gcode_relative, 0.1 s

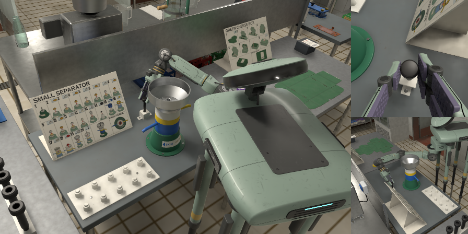R 731 240 122, -40 51 -76, 79 62 0, 26. Base. Camera -557 498 1130, 72 -24 -65, -26 -96 8

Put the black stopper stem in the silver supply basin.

G91 G1 X0.1 Y0.0 Z18.2 A0.0 B0.0 C0.0 S20.9
